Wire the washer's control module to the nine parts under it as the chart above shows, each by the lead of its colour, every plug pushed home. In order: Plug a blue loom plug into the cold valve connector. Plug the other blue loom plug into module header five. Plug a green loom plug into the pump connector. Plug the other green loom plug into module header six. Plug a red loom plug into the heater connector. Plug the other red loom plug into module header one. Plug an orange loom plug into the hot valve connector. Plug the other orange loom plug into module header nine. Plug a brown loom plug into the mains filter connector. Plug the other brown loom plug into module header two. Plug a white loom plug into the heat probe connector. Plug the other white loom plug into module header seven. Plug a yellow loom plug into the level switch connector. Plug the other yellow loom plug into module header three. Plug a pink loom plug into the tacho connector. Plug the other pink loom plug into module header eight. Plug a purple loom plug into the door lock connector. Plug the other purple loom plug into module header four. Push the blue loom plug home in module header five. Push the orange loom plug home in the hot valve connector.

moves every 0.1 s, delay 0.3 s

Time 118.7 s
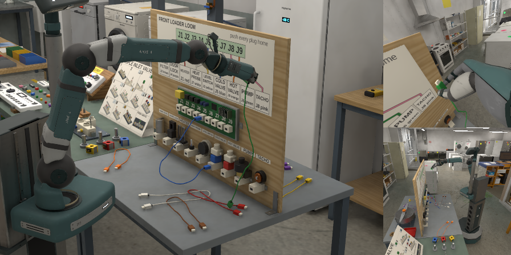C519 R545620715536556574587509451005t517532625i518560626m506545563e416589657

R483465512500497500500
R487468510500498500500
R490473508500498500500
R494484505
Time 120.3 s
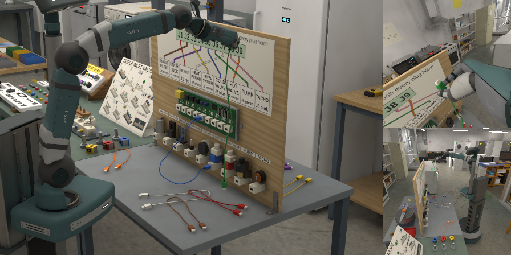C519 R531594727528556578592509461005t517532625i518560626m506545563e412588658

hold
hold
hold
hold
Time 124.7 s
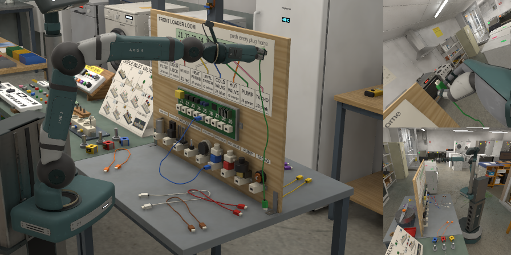C519 R551594697560524576579498438005t517532625i518560626m506545563e411588653

hold
hold
hold
hold
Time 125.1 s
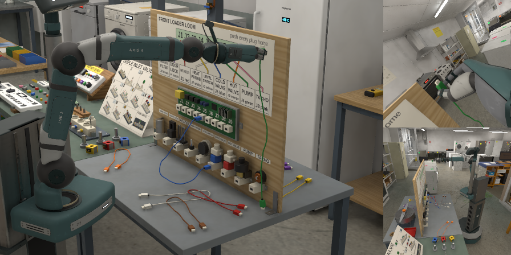C519 R551594697560524576579498438005t517532625i518560626m506545563e411588653

hold
hold
B499500498
B494500491
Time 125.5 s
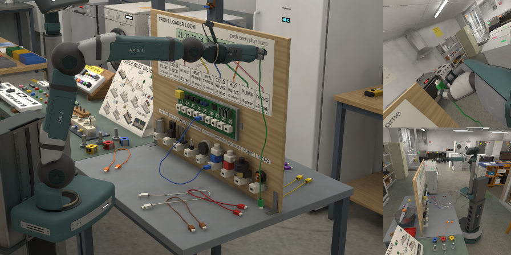C519 R551594697560524576579498438005t517532625i518560626m506545563e411588653

B485500480
R498499499t502519493 B476501468
B469501457
R499500499 B462502448
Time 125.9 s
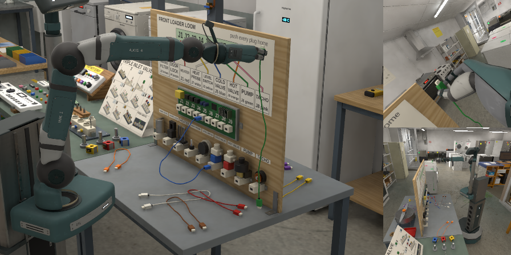C519 R551594697561524576578498438005t517532625i518560626m506545563e410588653

B455502440
R499499500 B450503433
B447504427
B445504424
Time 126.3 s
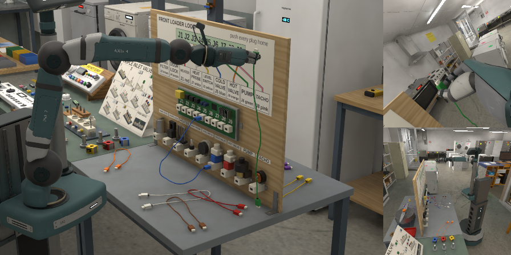C519 R544595681570524567570498428005t517532625i518560626m506545563e398588657

R501501499 B442504424
B443504424
B444504424
B447504429
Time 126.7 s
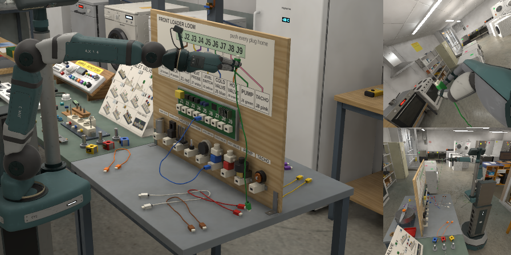C519 R526594658583524550552498415005t516533625i518560626m506545563e379588666

B451503435
B456503442
B462502450
R501500499 B470502460
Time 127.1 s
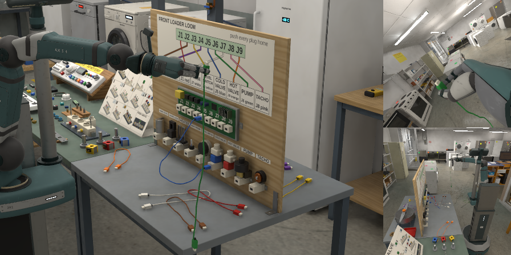C519 R506594642591524533534498406005t516533625i518560626m506545563e361588680

B478501470
R501501499 B486501482
R501501499 B493501493
R501500500 B492501498
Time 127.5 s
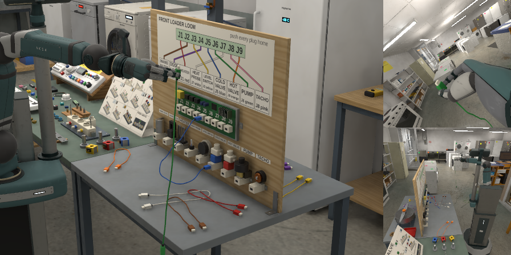C519 R486594631596524517518498402005t516533625i518560626m506545563e351588693

B480501498
B464501498
B452501500
B445500500
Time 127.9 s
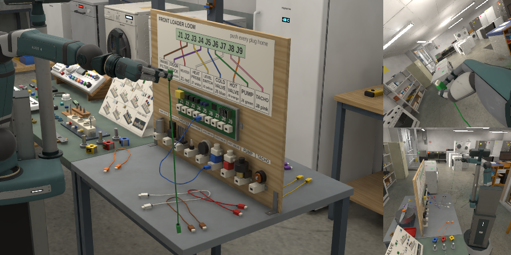C519 R481595630596524513513498401005t516533625i518560626m506545563e349588697

Rt505519493 B442500500
B443500499
B449500499
B459500499
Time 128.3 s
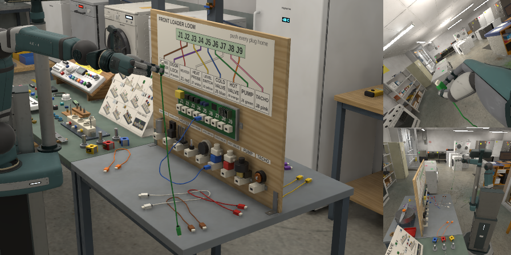C519 R475594644596524511512498401005t516533625i518560626m506545563e343588715

R501502497500500500500 B472500500
R501501497 B487500501
hold
R501501497
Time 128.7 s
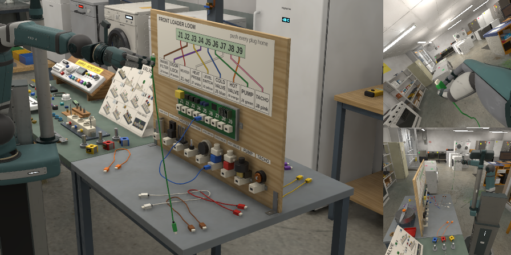C519 R466594668597524511511498401005t518533624i518560626m506545563e336588736

Rt501519494
hold
hold
hold
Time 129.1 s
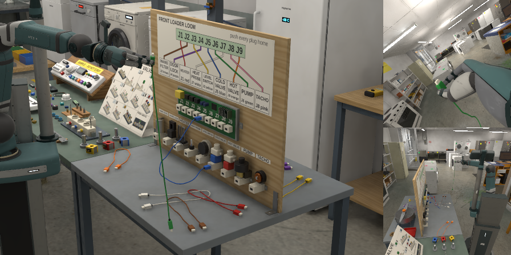C519 R466595670596524511512498401005t518533624i518560626m506545563e336588739

hold
hold
hold
hold
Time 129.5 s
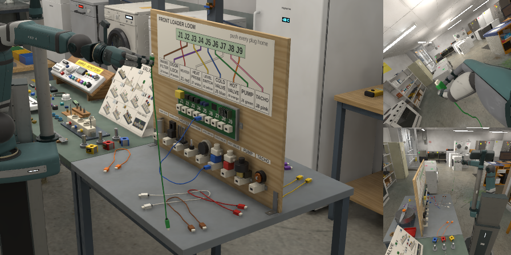C519 R466594670597524511512498401005t517532625i518560626m506545563e336588739

hold
hold
hold
hold
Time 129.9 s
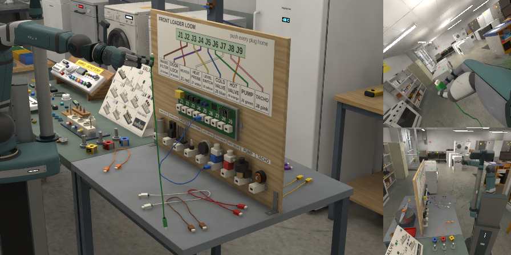C519 R466594670597524511512498401005t517533625i518560626m506545563e336588739

hold
hold
hold
hold
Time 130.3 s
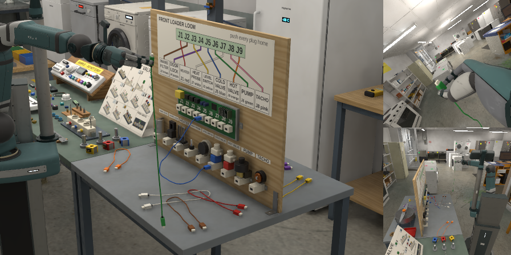C519 R466594670597524511512498401005t516533625i518560626m506545563e336588739

hold
Rt504519493
hold
hold
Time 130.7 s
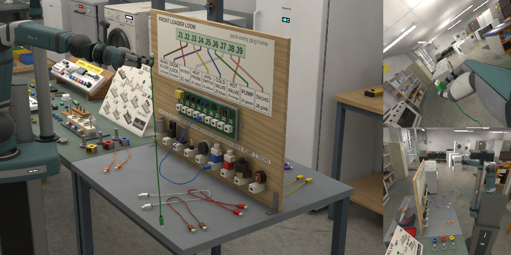C519 R466594670597524511512498401005t516533625i518560626m506545563e336588739

hold
hold
hold
hold
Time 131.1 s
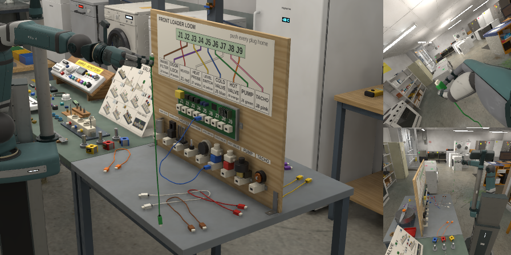C519 R466594670597524511512498401005t517533624i518560626m506545563e336588739

hold
hold
hold
hold
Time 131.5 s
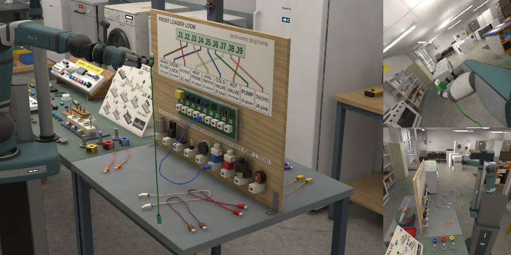C519 R466594670597524511512498401005t517533624i518560626m506545563e336588739

hold
hold
hold
hold
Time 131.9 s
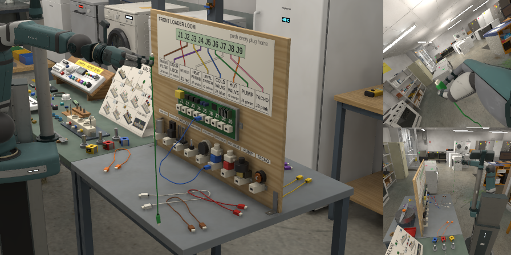C519 R466594670597524511512498401005t517533624i518560626m506545563e336588739

hold
hold
R502500508500499500500
R505500518500497501500
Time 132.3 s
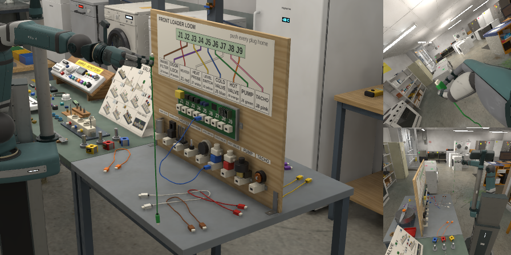C519 R466594670597524511512498401005t517533624i518560626m506545563e336588739

R508500534500494501500
R511500550499491502500
R512500565499488503500
R511501575499486503500
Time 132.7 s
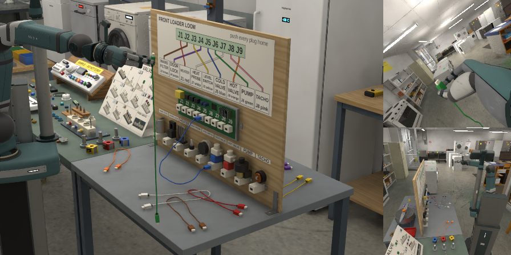C519 R467595674596524513514498401005t517533624i518560626m506545563e335588740

R507500580499485503500
R503501582499485503500
R498501583499484503500
R494502582499484503500
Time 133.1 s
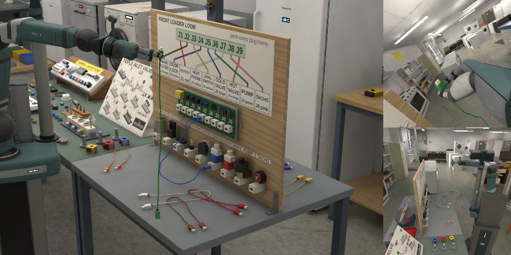C519 R471595695593527526527498404005t517533624i518560626m506545563e332587743

R489507583499484503500
R484514582498483503500
R479523581498483503500
R476530578498483503500
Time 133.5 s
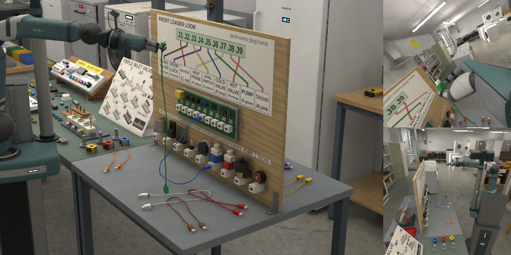C519 R472596734582532547550498414005t517533624i518560626m506545563e326587746

R474534570498485502500
R475533558499487502500
R480526542499490502500
R487519527499494501500
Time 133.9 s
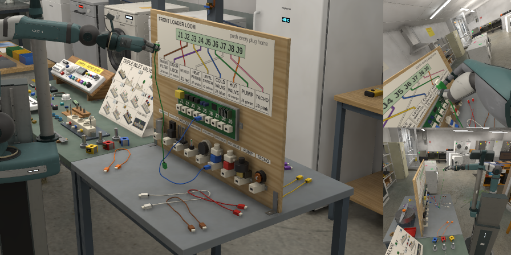C519 R465603764570536562567498426005t517533624i518560626m506545563e319587747

R494510514
R498503506500499500500
hold
R499500501
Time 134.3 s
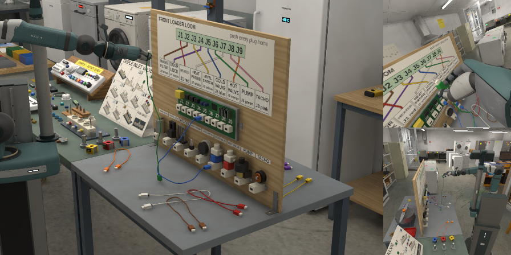C519 R456616785558539572578498438005t517533624i518560626m506545563e317587746

hold
hold
hold
R500500501500500500500
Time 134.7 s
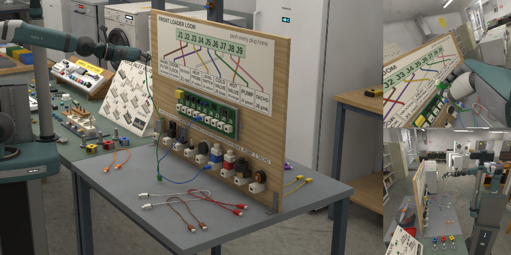C519 R455617787556539573580498439005t517533624i518560626m506545563e317587746

hold
hold
hold
hold
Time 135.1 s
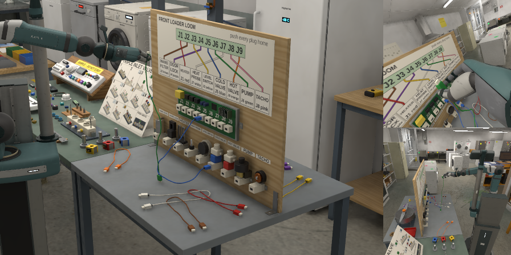C519 R455618787556539573580498440005t517533624i518560626m506545563e317587746

R508501488500503500500
R516502474500506500500
R523503459500509500500
R527504449500511500500
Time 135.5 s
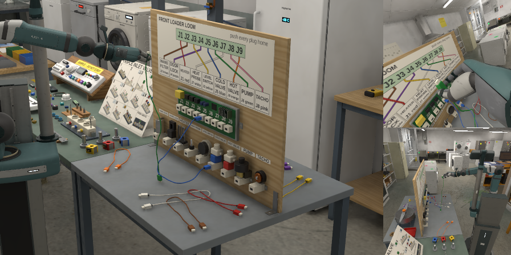C519 R455618787556539573580498440005t517533624i518560626m506545563e317587746

R527509444500512500500
R525514441500512500500
R523520441500512500500
R521527443500511500500
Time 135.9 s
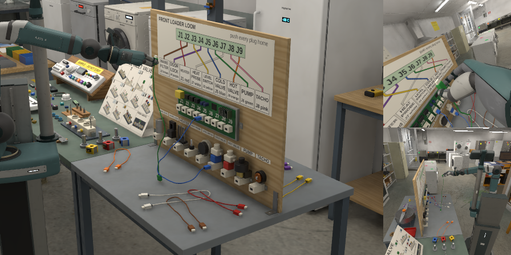C519 R464619772564539566572498430005t517533624i518560626m506545563e322586747

R519533445500510500500
R516536446500510500500
R513538446500510500500
R511539447500509499500
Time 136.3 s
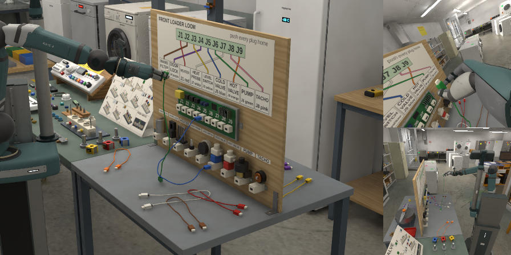C519 R474627748574539554559499419005t517533624i518560626m506545563e332587746

R508545453500508499500
R506551461500507500500
R503557472500505500500
R502561482
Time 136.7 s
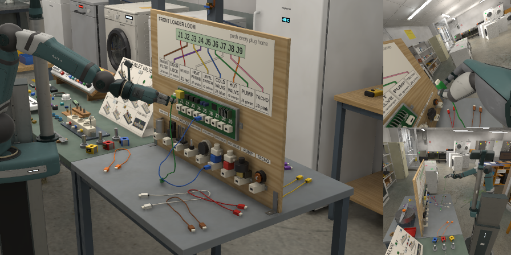C519 R480641728580539545549499413005t517533624i518560626m506545563e344589743

R503563490
R506563495
R512561503500499500500
R519559511500497500500
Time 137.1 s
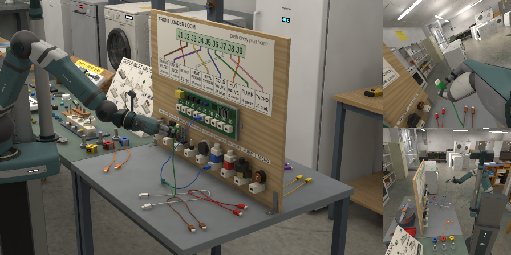C519 R482664714584539538542499409005t517533624i518560626m506545563e359595737

R525555518499496501500
R528552521498495502500
R529548521493493507500
R528544519488491513500
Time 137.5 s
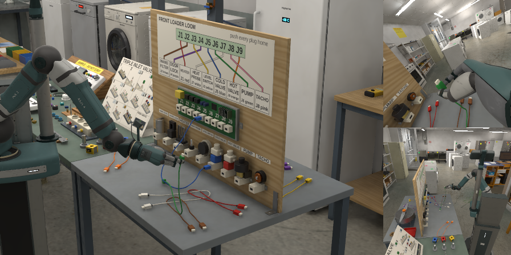C519 R486691713584539538542498409005t518533624i518560626m506545563e378608733

R523533514484489517500
R519523509482488520500t502518494
R516516505481486520500
R513514504482485520500
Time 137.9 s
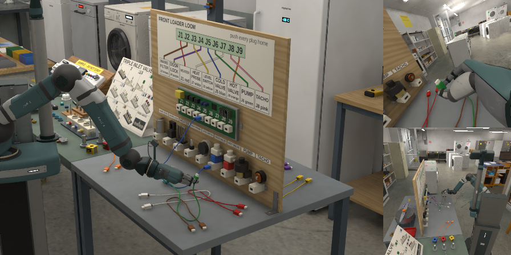C519 R500717723574551543552495415005t518533624i518560626m506545563e392624734

R513514504483484520500
R513513504485484518500
R510511503488486515500
R507508502492489511500
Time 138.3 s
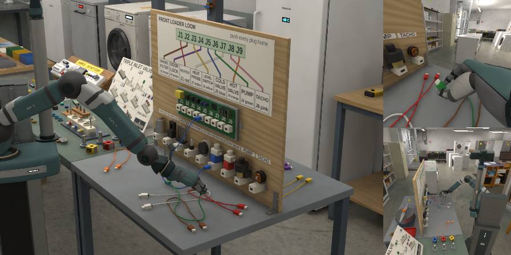C519 R506727726546581537570492429005t518532624i518560626m506545563e395629735

R504504501496494506500
R501501500
hold
hold
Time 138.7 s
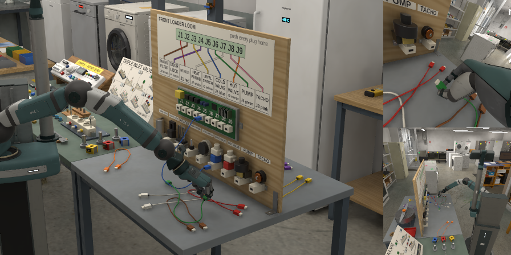C519 R510732727520594529584499445005t517533624i518560626m506545563e400638736

hold
R502511504
R504521507501500499500t501514496i500484494
R505523508504504497500t501512497i500487495
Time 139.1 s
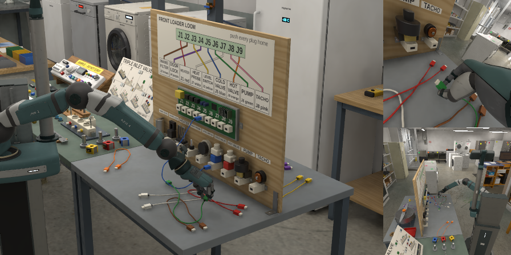C519 R510733727516595527585500448005t517533624i518560626m506545563e400639735

R503519507508508494500t501510497i500489496
R500512505511512491500t501509498i501491497
R499507503513514489500t501508498i501493498
R498504502514514488500t500507498m500500501
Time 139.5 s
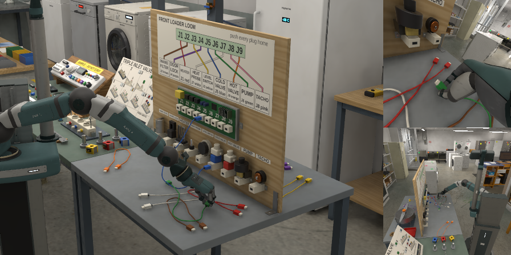C519 R512740729519594530584500446005t517532625i516559625m506545563e402644736

R497503500515514487500i501494498
R497503499514513485500m500500502
R496504499514511484500t500506499m500499502
R497504499513510484500m500499502
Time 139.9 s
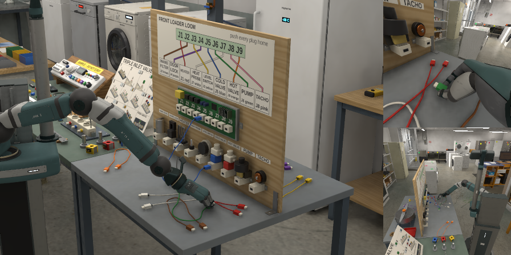C519 R513743731542581541570499429006t517531625i516560625m506545563e403645737

R497503499513508483500i501494499m500500502
R497503499512507483500m500500502
R498504500511505485500
R499502500507503491500t500506498
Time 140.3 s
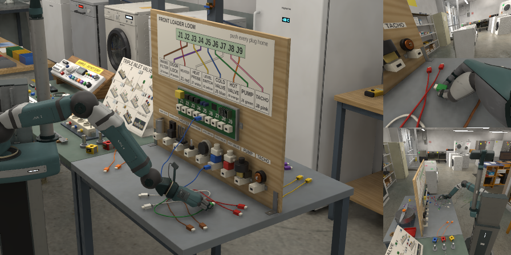C519 R512744731566558547558500418006t516531625i516560625m506544565e403647736

Rt499506498m500500501
R500500500500500499500
R500500500
hold
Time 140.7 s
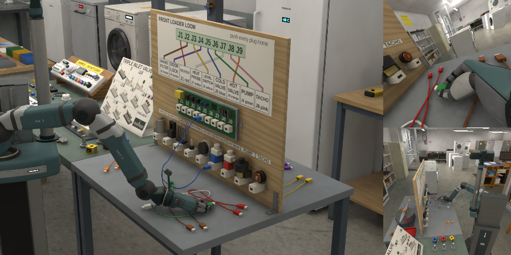C519 R512744731578539549553501415006t516531625i516560626m506544567e405654736

hold
hold
R499495499
R498488498t500510498i501490497
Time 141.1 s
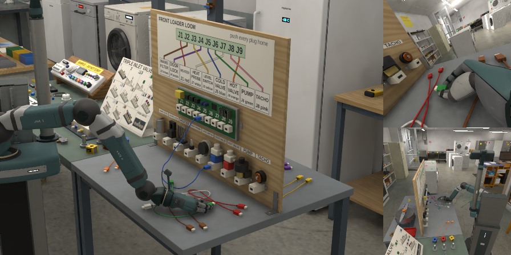C519 R512744731578539549553500415006t515531625i516560626m506544568e405654736

R498477498t501516495i502484494m500500499
R502469501500500501500t502520494i503480492m500500498
R517468510499498503500m500500497
R532473520499496504500m500500497
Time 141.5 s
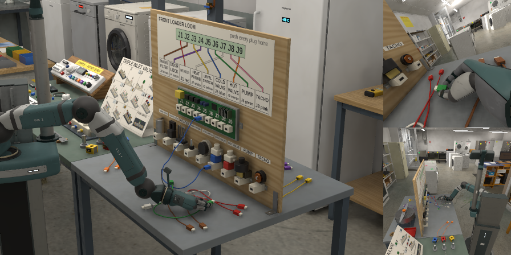C519 R512742731578539548553500415005t515531625i516560626m506544568e405652736

R538483525499495504500t502520493
R535493524499496502500m500501498
R525499518499497501500
R515501511500498500500
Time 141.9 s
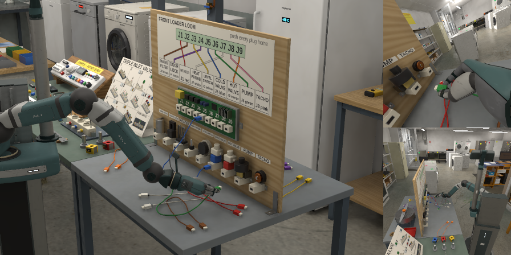C519 R521728736575543551556501417004t515532625i516559626m507544565e403645738

R507501504
hold
R500500500
hold
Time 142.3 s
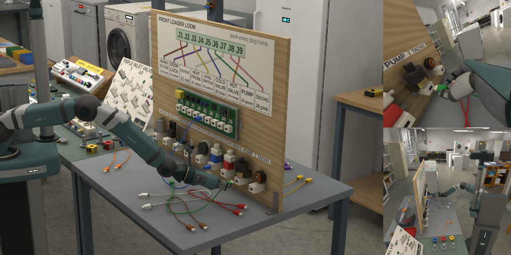C519 R530728743572544554559502419005t515532625i516559626m507545563e405652742

R500500500500500501500
R502499501498499505500
R504497502497498508500
R504497503497498506500
R503499502
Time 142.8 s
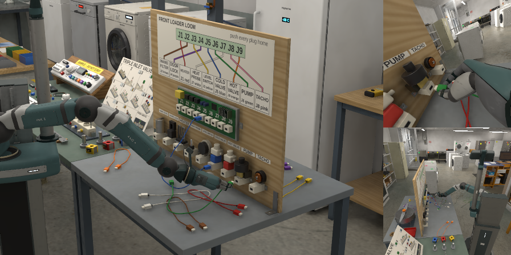C519 R531728743571545554559503419005t515532625i516559626m507545563e405653742

R504500502
R505500503
R505500504
R504500504501500499500
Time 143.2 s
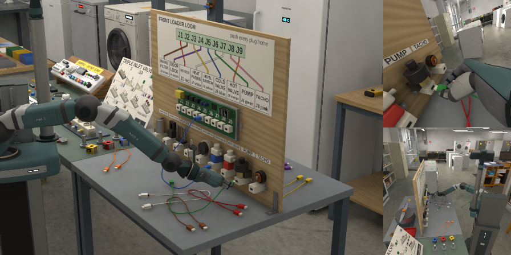C519 R532728744567552553561504421005t515532625i516559626m507545563e405653742

R503499503505502495500
R501498503508503490500
R500500504510503486500
R500500504511503485500
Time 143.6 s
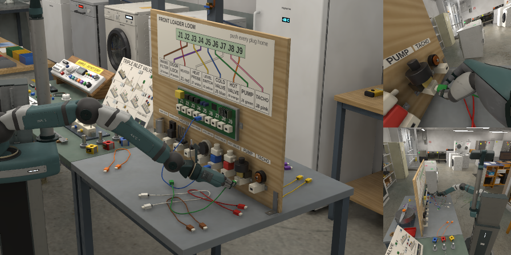C519 R534728746567551554561504421005t515532625i516559626m507545563e406655743

R501500504511502486500
R501502504510502487500
R501501503506501491500
R501500503502500496500
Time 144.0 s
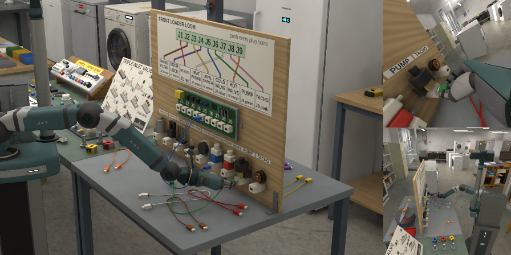C519 R535727747578528556557505418004t513533624i515560626m507545563e407659743

hold
hold
R501499502
hold
